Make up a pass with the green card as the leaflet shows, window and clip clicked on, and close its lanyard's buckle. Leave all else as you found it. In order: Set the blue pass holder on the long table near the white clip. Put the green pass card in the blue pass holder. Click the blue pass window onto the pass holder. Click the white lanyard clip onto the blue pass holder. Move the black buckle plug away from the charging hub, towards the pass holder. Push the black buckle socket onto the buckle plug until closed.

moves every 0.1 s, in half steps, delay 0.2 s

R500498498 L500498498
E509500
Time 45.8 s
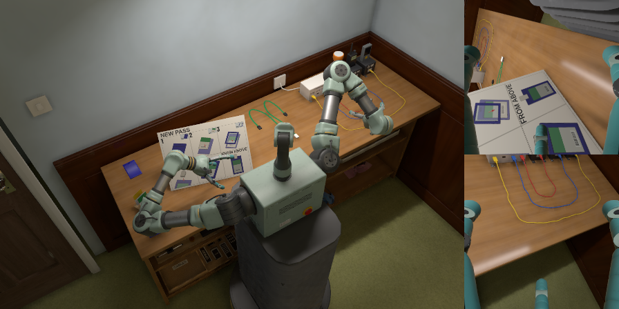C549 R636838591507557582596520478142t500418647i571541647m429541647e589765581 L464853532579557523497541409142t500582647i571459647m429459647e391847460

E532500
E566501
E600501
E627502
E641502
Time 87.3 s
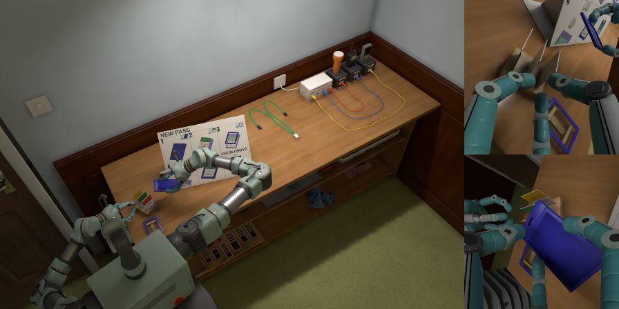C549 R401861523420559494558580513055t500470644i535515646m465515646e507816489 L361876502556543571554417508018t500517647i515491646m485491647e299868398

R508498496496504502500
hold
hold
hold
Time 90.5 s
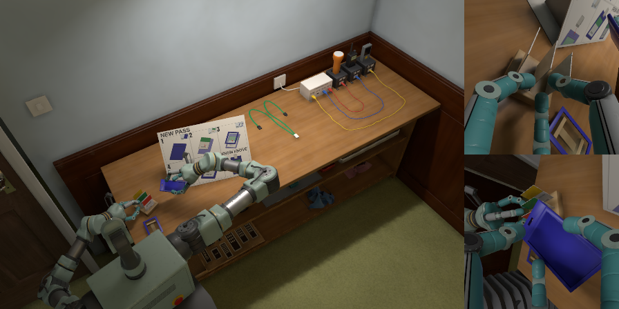C549 R407862522416555496555584502055t500470644i535515646m465515646e512814484 L363881508556544570555417508018t500517647i515491646m485491647e303869402

L510504510
L505502503
hold
hold
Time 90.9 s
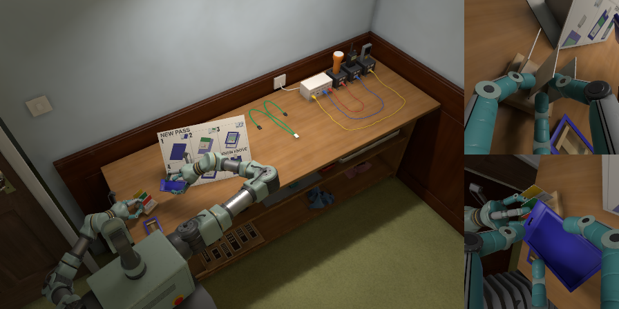C549 R407862522416555496555584502055t500470644i535515646m465515646e512814484 L365883511556544570555417508018t500517647i515491646m485491647e306869405

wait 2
Lt500499500m501500500
Lt500495500i496502500m504503500
hold
Lt500495500i496502500m505503500
Lt500495500i496502500m505503500
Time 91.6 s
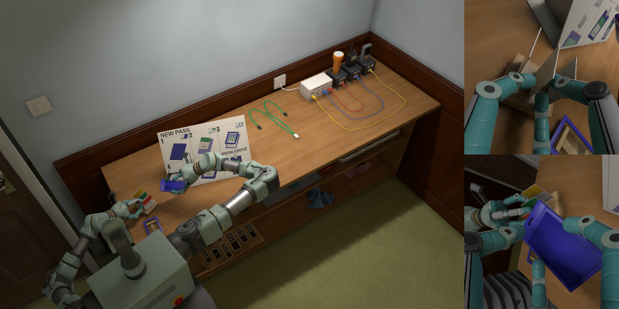C549 R407862522416555496555584502055t500470644i535515646m465515646e512814484 L365883511556544570555417508012t500514647i513493646m488493647e306869405

Lt500495500i496502500m505502500
Lt500494500i496502500m505503500
Lt500494500i496503500m505503500
Lt500497498i497502498m504502497
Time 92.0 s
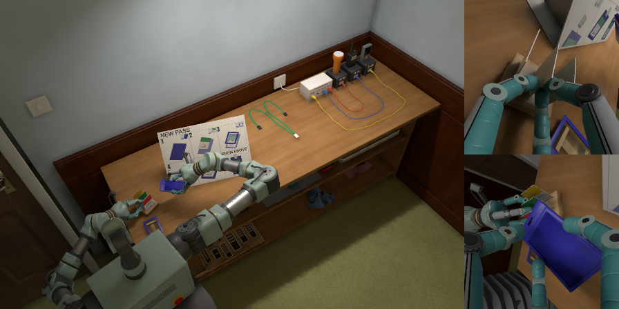C549 R407862522416555496555584502055t500470644i535515646m465515646e512814484 L365883511556544570555417508003t500509647i509494647m492496647e306869405

Lt500492495i490506494m510506493
Lt500489492i485509489m515508488
L498492499i486508491m514508490
L498486499t500489494i486508491m514508491
